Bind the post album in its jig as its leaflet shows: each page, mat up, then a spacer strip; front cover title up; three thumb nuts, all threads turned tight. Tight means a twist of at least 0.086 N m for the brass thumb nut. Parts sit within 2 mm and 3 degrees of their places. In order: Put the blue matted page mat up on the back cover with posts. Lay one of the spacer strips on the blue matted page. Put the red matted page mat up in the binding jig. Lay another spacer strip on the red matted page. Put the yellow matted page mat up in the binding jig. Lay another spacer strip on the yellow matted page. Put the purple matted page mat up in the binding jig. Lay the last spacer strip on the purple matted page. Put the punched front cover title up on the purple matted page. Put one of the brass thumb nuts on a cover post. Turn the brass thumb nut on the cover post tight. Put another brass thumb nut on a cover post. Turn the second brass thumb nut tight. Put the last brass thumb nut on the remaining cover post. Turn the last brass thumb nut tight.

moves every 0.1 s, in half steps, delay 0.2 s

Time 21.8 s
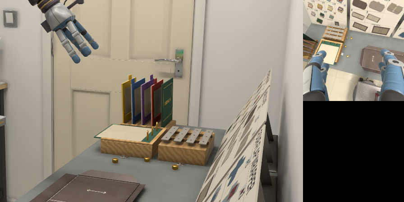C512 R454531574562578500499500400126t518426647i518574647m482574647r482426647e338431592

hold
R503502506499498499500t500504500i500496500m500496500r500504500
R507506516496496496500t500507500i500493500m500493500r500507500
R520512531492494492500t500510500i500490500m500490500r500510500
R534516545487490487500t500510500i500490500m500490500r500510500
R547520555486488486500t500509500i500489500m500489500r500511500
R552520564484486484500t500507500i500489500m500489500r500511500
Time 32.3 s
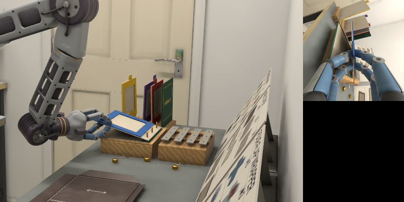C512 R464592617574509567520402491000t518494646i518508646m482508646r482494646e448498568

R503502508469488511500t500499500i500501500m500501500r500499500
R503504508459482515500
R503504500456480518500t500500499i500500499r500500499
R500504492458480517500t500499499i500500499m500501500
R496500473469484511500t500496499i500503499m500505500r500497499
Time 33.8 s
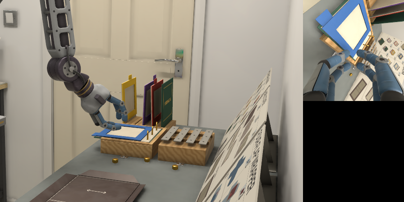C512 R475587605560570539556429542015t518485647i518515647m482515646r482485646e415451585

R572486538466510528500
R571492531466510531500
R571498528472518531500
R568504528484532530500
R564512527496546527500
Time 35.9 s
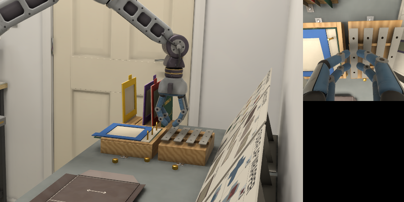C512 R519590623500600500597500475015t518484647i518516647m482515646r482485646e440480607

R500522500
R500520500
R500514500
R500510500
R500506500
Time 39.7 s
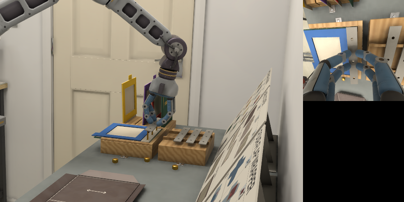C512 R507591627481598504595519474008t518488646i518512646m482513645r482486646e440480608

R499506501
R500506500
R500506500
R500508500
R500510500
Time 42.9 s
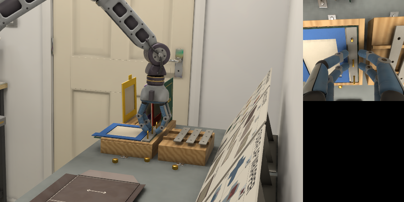C512 R505597627499600499597500474022t518481647i518519646m482520646r482481647e435474610

R493438516482502470500
R491446520482502459500
R493456527490500453500
R494462531507494453500
R490462533527490459500
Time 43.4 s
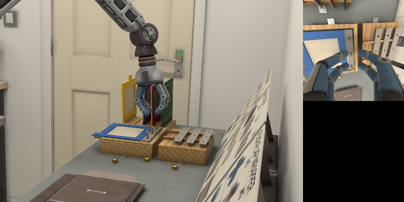C512 R504583629516598488595481474022t518481647i518519646m482519646r482481647e423461614

R486464531542486466500m500501500
R487466530552484470500
R491468528557484475500
R496472530558484482500
R499480535558484490500
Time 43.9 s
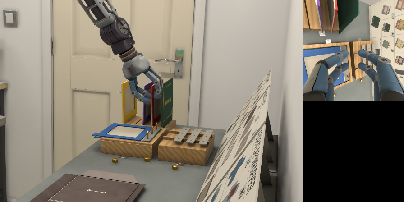C512 R502571639554583515583452471022t518481647i518519646m482519646r482481647e409449609

R501488538558482501500
R504500541555478516500
R504506541547476527500
R501510535535474533500
R500510525524476530500
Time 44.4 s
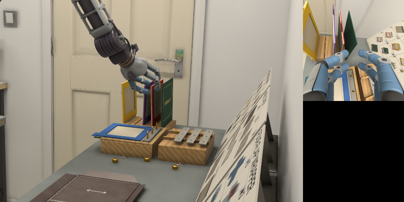C512 R502566651551560562586467461022t518481647i518519646m482519646r482481647e415452602

R503510517514482523500
R501506510507490513500
R503502503503496506500
R503500500
hold
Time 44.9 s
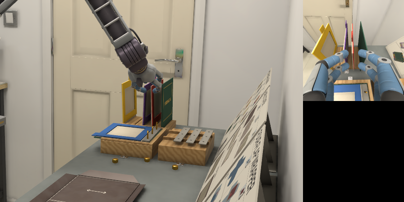C512 R500568659524555580596495474022t518481647i518519646m482519646r482481647e426461600

hold
R501504507t500503500i500497500m500497500r500503500
R504510516t500501500i500498500m500498500
R508518525t500505499i500493498m500493498r500508498
R510522530t500502500i500498500m500498500r500502500
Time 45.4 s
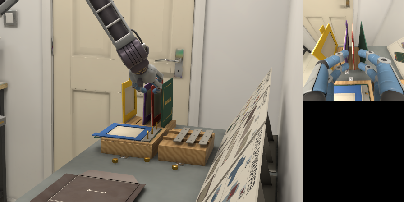C512 R501568660524555580597496474020t518482647i518518646m482518646r482482647e426461600

R508522531i500498500r500502500
R507518527t500504499i500495499m500495499r500506499
R506512520t500499500i500501500m500501500r500499500
R504508513t500499500i500501500m500500501
R501504507t500498501i500502501m500502501
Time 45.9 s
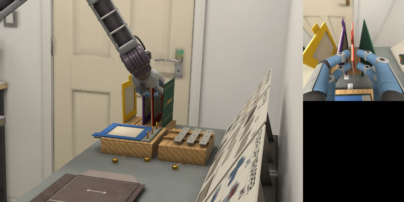C512 R503573667524555580597496474011t518486646i518513646m482514646r482488646e430466605

Ri500501501
Rr500498501
hold
Rt500502500i500498500m500499500r500499501
R500500500t500505500i500495500m500495500r500503501
Rt500505500i500495500r500504500
Rt500505500i500495500m500495500r500505500
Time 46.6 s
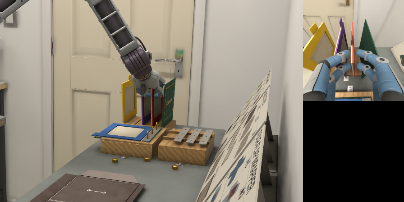C512 R503574668524555580597496474013t518486647i518514647m482515646r482487646e430467606

Rt500505500i500495500m500495500r500506500
Rt500505500i500495500m500495500
Rt500506497i500492496m500492496r500508496
Rt500517490i500475485m500475485r500524485
Rt500527482i500461472m500462473r500537473
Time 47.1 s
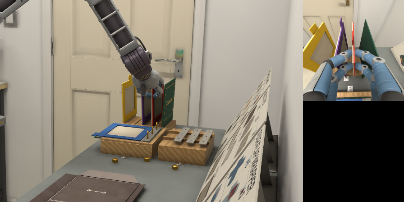C512 R503574668524555580597496474002t518492648i518510648m482510647r482491648e430467606

Rt500529480i500459469m500459470r500540469
R500498500
R499490496m500460471r500539471
R497478492t500528482
R496458479
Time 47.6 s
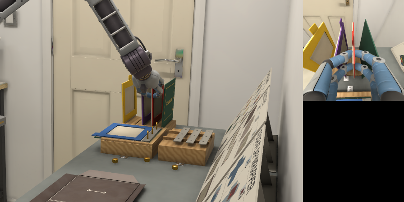C512 R503574668524555580596496474000t518493645i518508646m482508646r482493645e430467606

R492440463
R487430442
R482432422
R476444405
R472458395
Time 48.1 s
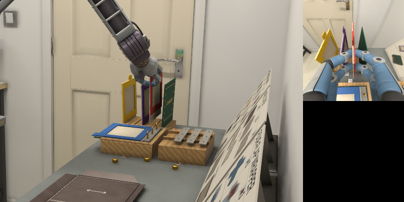C512 R501560658524555580596496474000t518494645i518508646m482508646r482493645e423458600

R470470388
R468478388500498497500
R466486407499500487500
R463488429496500476500
R462494456492500463500
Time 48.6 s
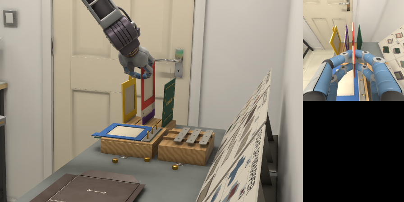C512 R493550629525554580596493474000t518494645i518508646m482508645r482493645e413449586

R460502474489502455500
R460510489489502449500
R466518491487502448500
R472530491487500448500
R476540490487500448500
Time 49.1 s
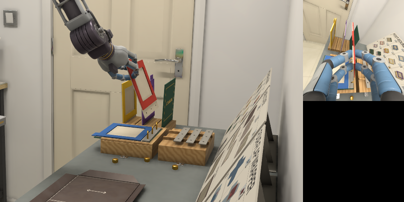C512 R483550621546547575586455475000t518494645i518508646m482508645r482493645e402443581

R479550490487502448500
R477558491487502448500
R472566491487500450500
R466572494489500452500
R460574497489500455500
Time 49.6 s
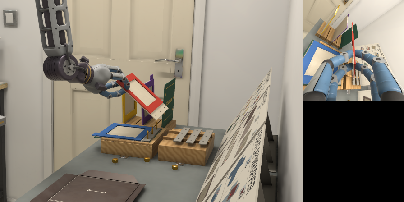C512 R477563618565528570555418482000t518494645i518508646m482508646r482493645e414451578

R459574499489502458500
R460568497492502463500
R465560499493500467500
R475542500496500476500
R484526501497500486500
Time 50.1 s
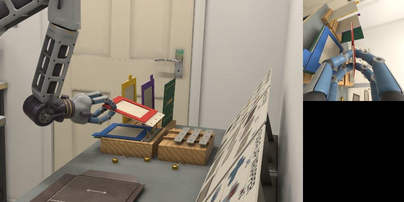C512 R468579617573510568523403490000t519494645i518508646m482508646r482493645e440481571

R492512500499500493500
hold
R500500500
hold
R500502500
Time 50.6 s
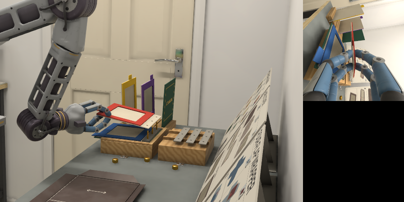C512 R464586617574503567510401493000t519494645i518508646m482508646r482493645e447495568

R501508501500500497500
R501514504
R501518504
R501518501
R501514501500500503500
R501510501501500507500
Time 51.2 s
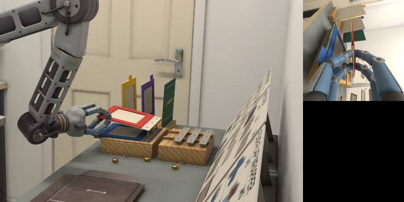C512 R464588618574502568509401493000t519494645i518508646m482508646r482493645e449498569

R503508500503500508500
R503508497503500511500
R503506497501500510500
R503504500501500507500
R503502500501500504500
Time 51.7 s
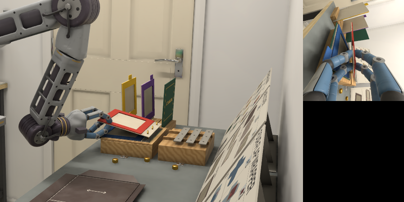C512 R464591618573506568516402491000t519494645i518508646m482508646r482493645e449499569

hold
hold
Rt500527482i500459468m500460470
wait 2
R501502501494498503500t500514493i500476487m500477488r500522488
R501502504484496507500t500500501i500499500m500499500r500501500
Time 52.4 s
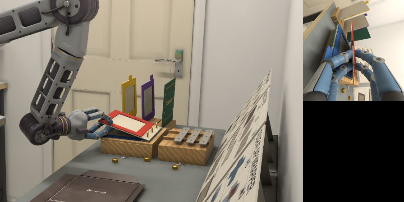C512 R465592617573508568519402491000t519494645i518508646m482508646r482493645e449498569

R504502507472492511500t500499500i500501500m500501500r500499500
R504504510460486514500
R503504503456482515500t500500499m500501500
R500504494458480517500t500499499i500500499r500501499
R497502480466484514500t500496499i500503499m500504500r500498499
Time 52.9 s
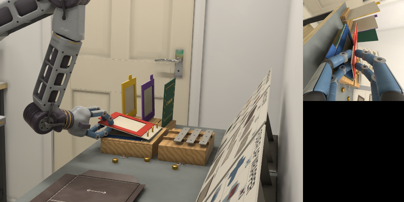C512 R465593619568526569526404511003t519491646i518511647m482509646r482490646e443485572

R494500469477490508500m500504500
R496496462486498506500i500503500
R501490459490504504500i500501500m500501500
R517480463484510507500t500501500
R537472472477520511500
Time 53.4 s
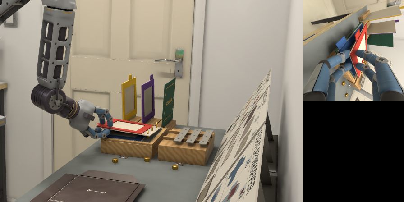C512 R464595614556550566532413538010t519487645i518513646m482513646r482488646e432469571

R561466487472532517500t500500501i500500501m500501500r500499501
R581462499470540521500t500498501i500501501r500498501
R589462516473540524500
R589468527475536525500
R585476531472526525500r500499500
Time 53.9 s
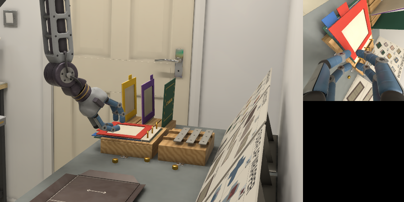C512 R476588606560569540552428546011t519487646i518514646m482514646r482487646e417453583

R579482531466516525500
R576488528465510527500
R576492526465510527500
R576496520473520527500
R572502518483532525500t500499500
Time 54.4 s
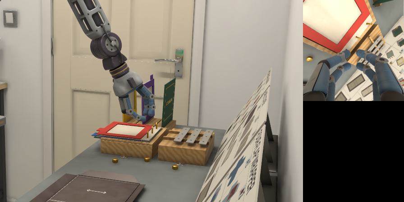C512 R498583612547588506576457548013t519486646i518515647m482514646r482486646e415451599

R569508518497546523500
R566512518508554520500
R564516518516556518500
R561518516520556520500
R552520513521552518500
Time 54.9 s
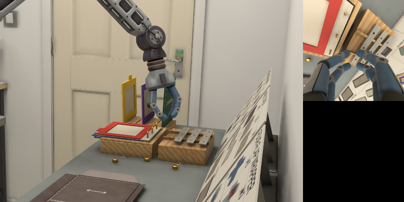C512 R517584617522596486596481522014t519485646i518515647m482514646r482486646e430467608

R540522509520542517500
R525520506516530513500
R514516503511518509500
R506508500506508506500
R501504499501502501500
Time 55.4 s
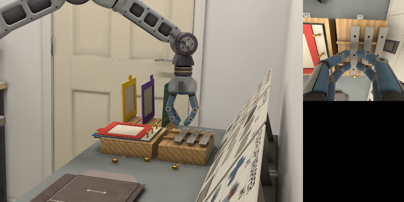C512 R528588620503600496598497480014t519485646i518515647m482514646r482486646e444486606

hold
hold
R500504500t500498500i500503500m500503500r500497500
R500510500t500496500i500505500m500505500r500495500
R500518500500502500500i500504500
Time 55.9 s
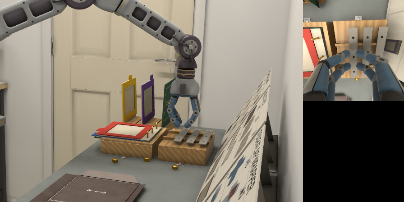C512 R529590620500600500597500475014t519485646i518515647m482514646r482486646e445489606

R500522500
R500524500
R501522499
R501516499
R500510500
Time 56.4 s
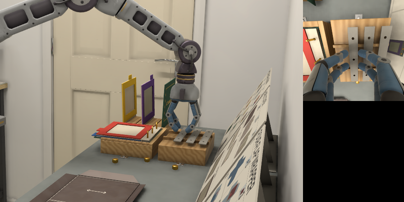C512 R529594620500600500596500474022t519481646i518519647m482519646r482481646e446491606

hold
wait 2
Rt500503500i500496500m500498500r500503500
Rt500504500i500495500m500496500r500504500
Ri500495500r500504500
Rt500499500i500500499m500496500r500505500
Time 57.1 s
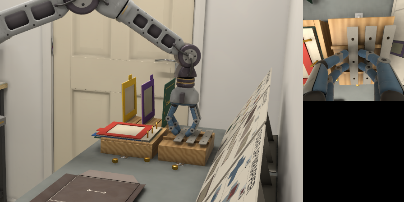C512 R529597620500600500597500474021t519481646i518519647m482519646r482481646e447492606

Rt500501500i500496499m500499500r500502500
Rt500505498i500491497m500494498r500506498
Rt500507498i500490497m500493497r500508497
Rm500493497
R500500500t500504499i500492497m500494498r500507497
R500494500t500503499i500491497m500493498r500509497
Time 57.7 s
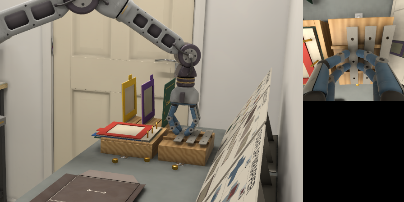C512 R530597620500600500596500474010t519486645i518513646m482514645r482486646e447492606

R496484501t500504498i500490496m500492497r500510496
R487472504t500505498i500489496m500491497r500511496
R473468507501500504500t500506498i500489495m500490496r500512495
R456476513503500511500
R445488515503500517500
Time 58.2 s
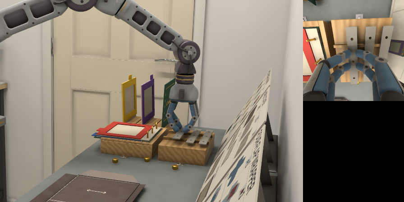C512 R528594621500600500597500474009t519488645i518512646m482513645r482486646e445489606

R439496515504498521500
R446500514506498520500
R460502511504500516500
R479500507503500508500
R492500503501500504500
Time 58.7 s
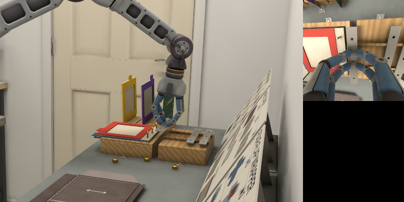C512 R514590624485599503596515475008t519488645i518512646m482513645r482486646e442483607

hold
hold
hold
R497500500
R493500501
R492502503
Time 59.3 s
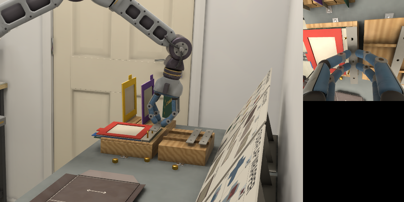C512 R511590625481598505595519475008t519488645i518512646m482513645r482486646e442483607

R490502504
R489500503
R489500503
R489502503
R489502503500502500500
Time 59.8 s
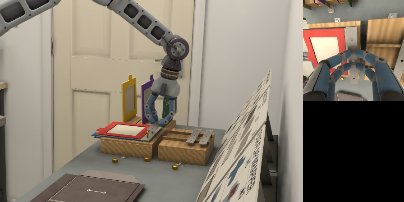C512 R508591626481598504595519475008t519488645i518512646m482513645r482486646e441481607

R489502503
R493502501
R496504501
R500506500
R500506500
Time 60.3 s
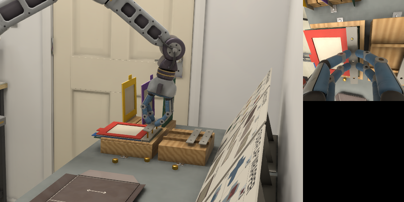C512 R506591627481598505595519474008t519488645i518512646m482513645r482486646e440479608

R500508500
R500510500
R501510499
R501508499
R500506500500500497500
